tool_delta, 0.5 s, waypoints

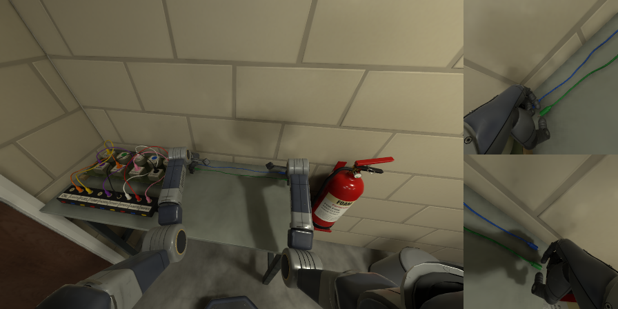R 285 602 493, 14 99 -1, 31 -3 95, 10, tips 17 29 106, 18 65 107, 7 43 74, -10 40 66, -21 39 60. L -198 603 570, -13 99 5, -16 3 -99, 10, tips 17 -29 106, 18 -65 108, 7 -43 75, -10 -40 66, -21 -39 60. Base. Camera 624, 0 66 75, 100 0 0

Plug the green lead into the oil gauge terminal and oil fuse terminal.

R508511520500500500501t500500500i500500500m500500500r500500499l501500499 L508489519500500500501t500500500i500500500m500500500r500500499l500500500 B500500500
